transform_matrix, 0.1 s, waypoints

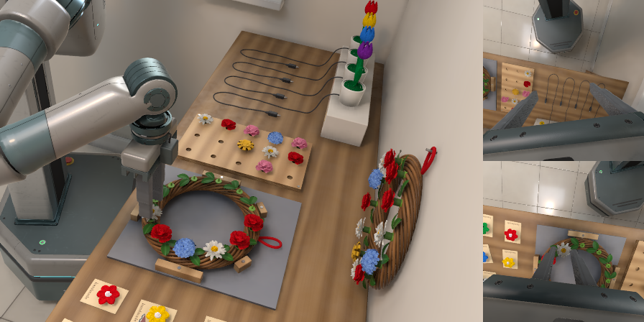R 299 -580 79, 0 -1 -100, 34 94 -1, 39. L 441 -10 313, 0 0 -100, 0 100 0, 128. Camera 346 -1194 728, 14 75 -65, 99 -8 12
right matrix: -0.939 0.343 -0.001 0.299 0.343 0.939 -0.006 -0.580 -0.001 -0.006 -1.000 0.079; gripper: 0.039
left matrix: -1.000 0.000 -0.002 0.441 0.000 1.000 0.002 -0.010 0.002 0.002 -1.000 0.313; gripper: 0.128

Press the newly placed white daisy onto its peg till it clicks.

right matrix: -0.935 0.354 -0.001 0.299 0.354 0.935 0.001 -0.580 0.001 0.001 -1.000 0.078; gripper: 0.014
left matrix: -1.000 0.000 -0.001 0.441 0.000 1.000 0.001 -0.010 0.001 0.001 -1.000 0.313
